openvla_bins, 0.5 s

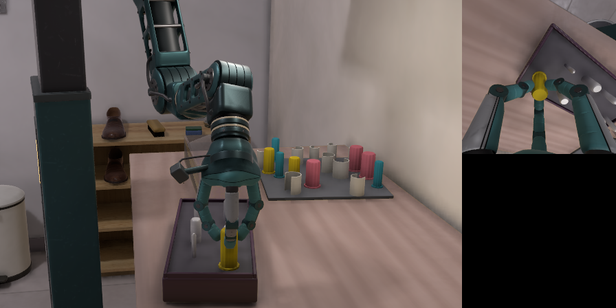R -3 129 944, -2 96 29, -7 -29 95, 22, tips 0 -18 152, 17 10 152, -18 10 152. Base. Camera 1279, 1 -96 -29

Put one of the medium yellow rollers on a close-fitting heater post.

138 102 133 128 126 128 61 128 119 129 137 133 130 119 133 130 128 128 128
